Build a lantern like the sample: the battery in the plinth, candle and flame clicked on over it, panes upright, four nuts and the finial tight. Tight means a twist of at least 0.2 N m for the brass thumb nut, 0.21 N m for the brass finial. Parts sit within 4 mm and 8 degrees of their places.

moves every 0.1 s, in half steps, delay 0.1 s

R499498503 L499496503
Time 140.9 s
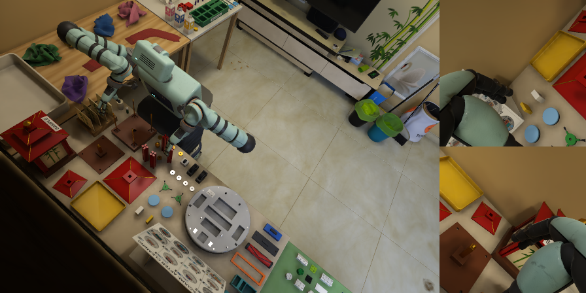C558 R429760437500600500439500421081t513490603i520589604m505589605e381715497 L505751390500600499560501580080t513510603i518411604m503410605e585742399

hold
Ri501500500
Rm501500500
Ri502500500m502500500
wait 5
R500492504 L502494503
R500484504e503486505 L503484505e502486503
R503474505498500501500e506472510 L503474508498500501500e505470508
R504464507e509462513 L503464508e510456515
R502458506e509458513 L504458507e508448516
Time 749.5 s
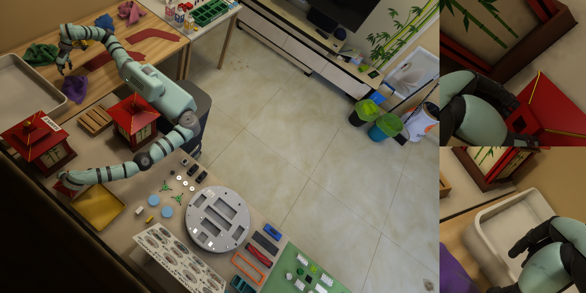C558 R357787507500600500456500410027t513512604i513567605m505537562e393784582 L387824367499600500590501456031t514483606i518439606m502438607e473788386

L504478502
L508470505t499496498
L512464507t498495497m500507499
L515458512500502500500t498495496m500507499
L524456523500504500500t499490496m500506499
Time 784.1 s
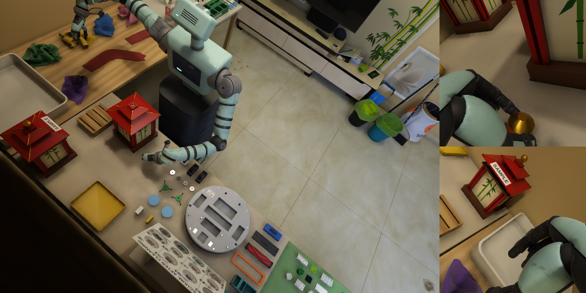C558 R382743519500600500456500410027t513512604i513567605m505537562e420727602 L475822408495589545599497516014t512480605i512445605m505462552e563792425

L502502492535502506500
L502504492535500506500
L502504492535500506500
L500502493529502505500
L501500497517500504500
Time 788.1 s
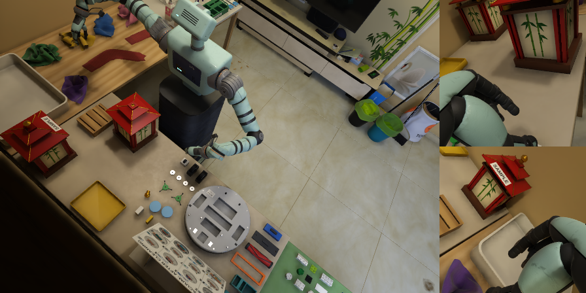C558 R382743519500600500456500410027t513512604i513567605m505537562e420727602 L535795411494592539599500516018t513482604i513440606m505463563e618777440

L622504512473508496500e561486592
L620504513473508496500e550490596
L619502512475508497500e536492598
L621502511475508497500e526492597
L616504511477508498500e518492588
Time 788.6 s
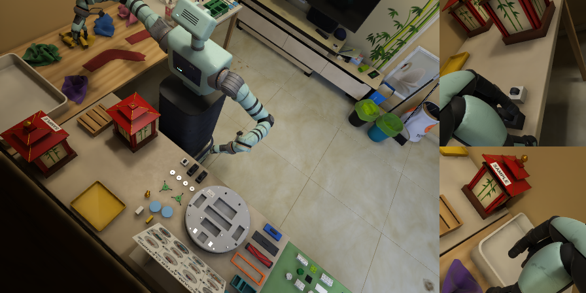C558 R382743519500600500456500410027t513512604i513567605m505537562e420726602 L568797414498599514600501509018t513482604i513440606m505463563e630776467

L609504511482506497500e511492573
L595504508486504497500e505494556
L574502505489504498500
L540500503
L513498501
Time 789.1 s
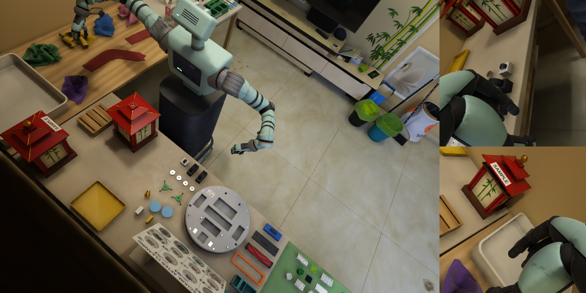C558 R382743520500600500456500410027t513512604i513567605m505537562e420727602 L592798416499600500600501505018t513482604i513440606m505463563e632774481

hold
hold
hold
hold
L500500500
hold
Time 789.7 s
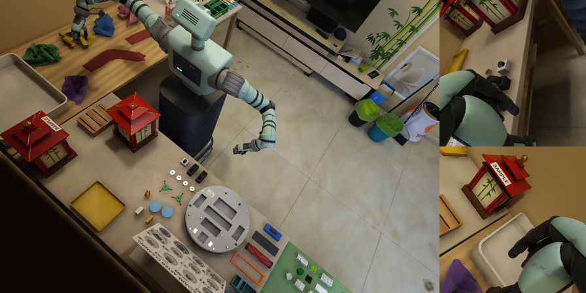C558 R382743519500600500456500410027t513512604i513567605m505537562e420727602 L594798416500600500600500504018t513482604i513440606m505463563e632774481

hold
hold
R501490502 L500490500e522460505
R502474503e497490499 L500476500e550396508
R504462502e496480498 L501464502498498501500e554366503
R503462501e497470499 L504464502e542378499
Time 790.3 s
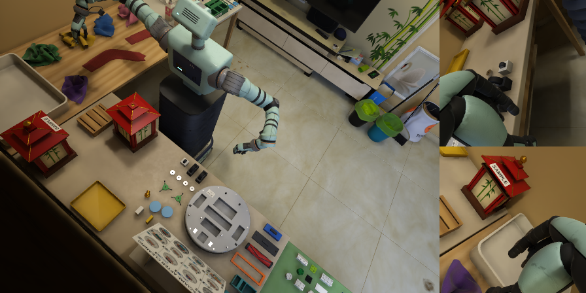C558 R382739520500600500456500410027t513512604i513567605m505537562e419724602 L593795416500600500600500504018t513482604i513440606m505463563e640755482

R500474500e497476499 L503472501500500500500e526406493
R498488497e496492498 Le516438492
hold
hold
L499496498
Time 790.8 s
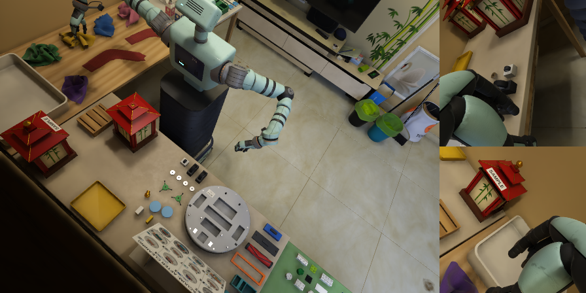C558 R382735520500600500456500410027t513512604i513567605m505537562e419721601 L594791416500600500600500504018t513482604i513440606m505463563e644741480

hold
hold
B501504500
B503511500
B504520500
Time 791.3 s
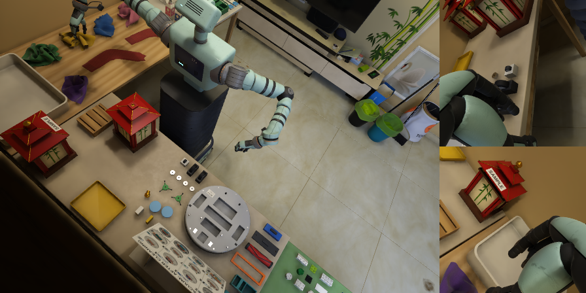C558 R383736519500600500456500410027t513512604i513567605m505537562e420721599 L594790415500600499600500504018t513482604i513440606m505463563e646741478

R506494491 B506528500
B508535500
B509541500
B510547500
B512553500
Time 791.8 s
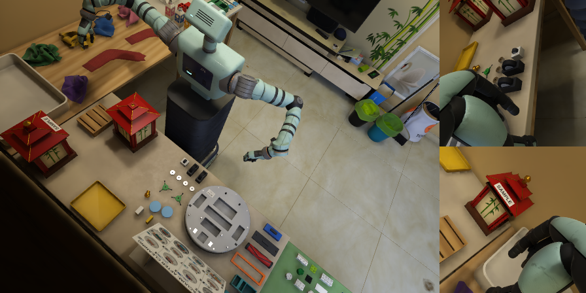C558 R397735502500600500456500410027t513512604i513567605m505537562e434721583 L608790398500600500600500504018t513482604i513440606m505463563e659741462

B513558500
B513562499
B514565499
B515566500
B515567500
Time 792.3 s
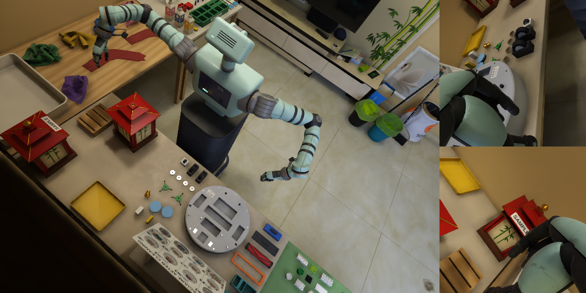C558 R418735478500600500456500410027t513512604i513567605m505537562e452721562 L629790374500600500600500504018t513482604i513440606m505463563e677741441

B514567500
B514566500
B514564500
B513561500
B513556500
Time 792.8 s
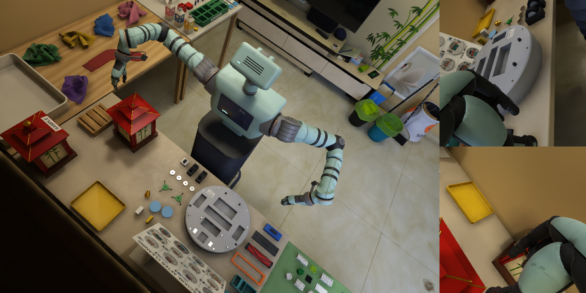C558 R444735446500600500456500410027t513512604i513567605m505537562e481721528 L656791342500600500600500504018t513482604i513440606m505463563e706741407

B512552500
B510546500
B509540499
B507533499
B505526500
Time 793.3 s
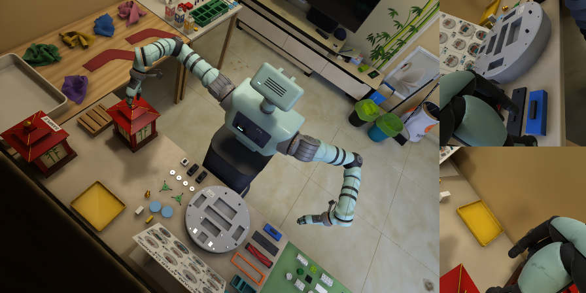C558 R460735427500600500456500410027t513512604i513567605m505537562e497721509 L671791323500600500600500504018t513482604i513440606m505463563e722741388

B504518500
B502510500
hold
hold
hold
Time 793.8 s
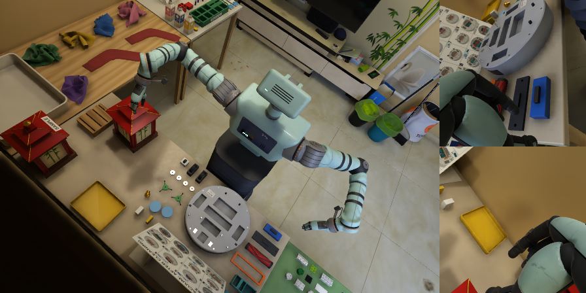C558 R464735423500600500456500410027t513512604i513567605m505537562e500721505 L675791319500600500600500504018t513482604i513440606m505463563e725741384

hold
hold
hold
hold
hold
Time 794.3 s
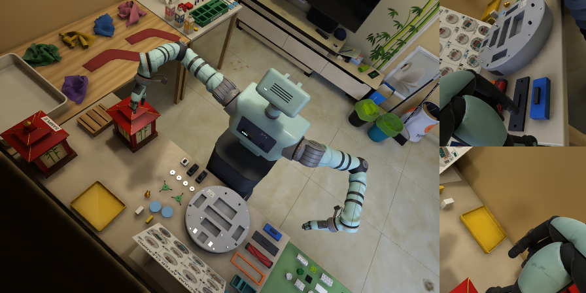C558 R464735424500600500456500410027t513512604i513567605m505537562e500721505 L675791319500600500600500504018t513482604i513440606m505463563e725741384

hold
Re496510498
Re489528490
Re487538487
Re483546477
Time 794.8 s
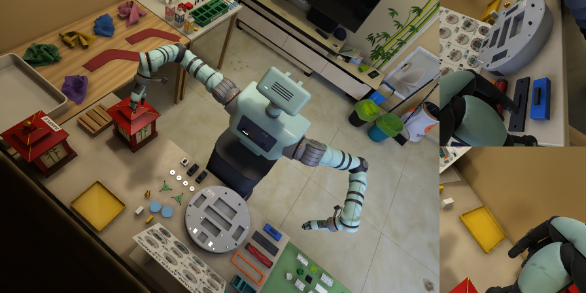C558 R463735424500600500456500410027t513512604i513567605m505537562e499724504 L675790319500600500600500504018t513482604i513440606m505463563e725741384

Re482552476
Re483546473
R503498498t500498500i500502500e482542469
R515494479e484516475
R528494454500498500500t500498500e482486476
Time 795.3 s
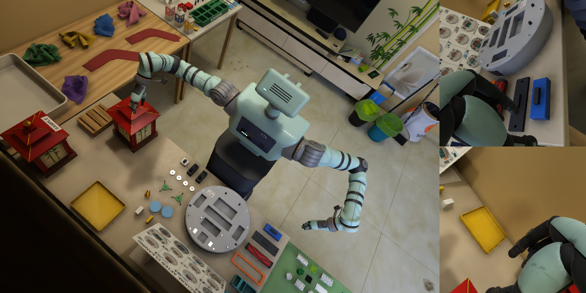C558 R465735422500600500456500410029t513511604i513568605m505537562e493737496 L674790319500600500600500504018t513482604i513440606m505463563e725741384

R540492429500496500500
R551490413500496500500
R558490401499496498500e476426463
R563492394497496499500e472420449
R559498398497500499500e467446431
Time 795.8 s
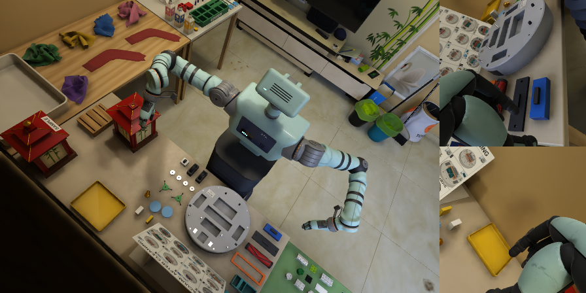C558 R479734397500600502459501409030t513510604i513568605m505537562e487718486 L675791319500600500600500504018t513482604i513440606m505463563e725741384

R553502404496502498500e460494407
R553516402496508498500e457524385
R556526395497514499500e465526371
R556538395496520500500e478526369
R554552399497526499500e493526369
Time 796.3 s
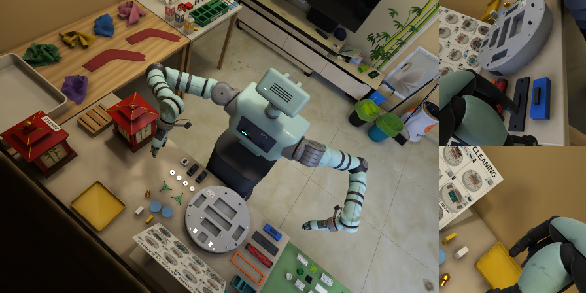C558 R492739372500600501451501413030t513510604i513568605m505537562e478720461 L674791319500600500600500504018t513482604i513440606m505463563e725741384

R544566410496536498500e502532385
R533584422492544498500e512542400
R514600441489548498500e516556428
R494610461487552494500
R479618482486554493500
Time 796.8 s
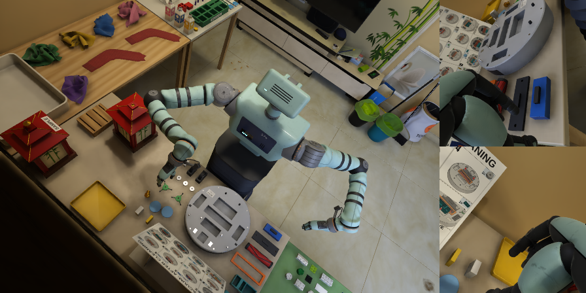C558 R500765349503600495418499442030t513510604i513568605m505537562e480733430 L675791319500600500600500504018t513482604i513440606m505463563e725741384

R467620500486554493500
R459618510495554496500
R455616515511552498500
R457608518527546502500
R459594521542538502500
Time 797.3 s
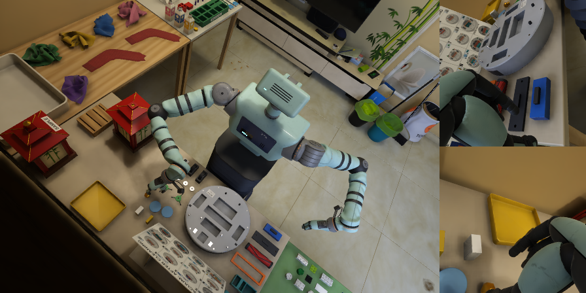C558 R489797351502600498401502487030t513510604i513568605m505537562e485748425 L675791319500600500600500504018t513482604i513440606m505463563e725741384

R462576522547530503500
R466562522546524501500
R471550518539520501500
R477540517532516501500
R487524513520510501500
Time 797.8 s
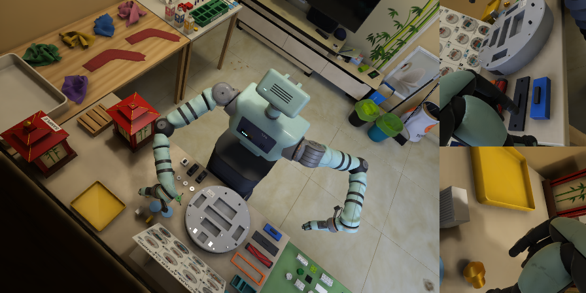C558 R480813356505593537401501511030t513510604i513568605m505537562e494752410 L675791319500600500600500504018t513482604i513440606m505463563e725741384

R495508508
hold
hold
hold
hold
hold
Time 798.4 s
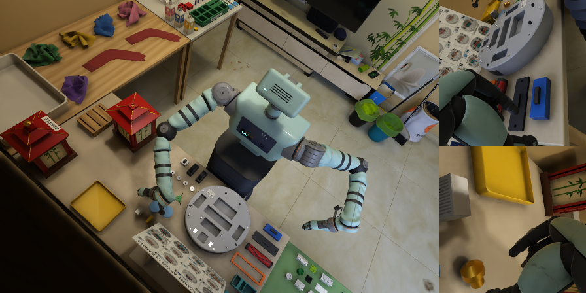C558 R479814357505592539401500512030t513510604i513568605m505537562e496753409 L675791319500600500600500504018t513482604i513440606m505463563e725741384

R500500504
hold
hold
hold
Re509520504
Re520544509
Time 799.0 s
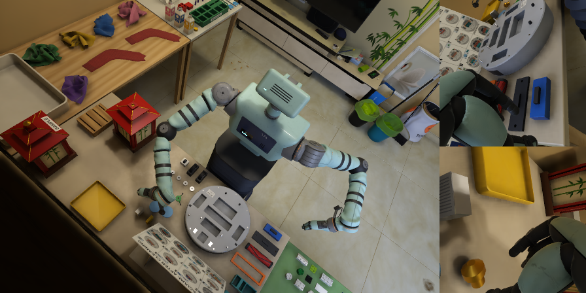C558 R479815357505592539401500512030t513510604i513568605m505537562e496755410 L675791319500600500600500504018t513482604i513440606m505463563e725741384

R499498503e528556511
R499498503e534560509
Re539556506
Re542550502
R499498503501498502500e544544498
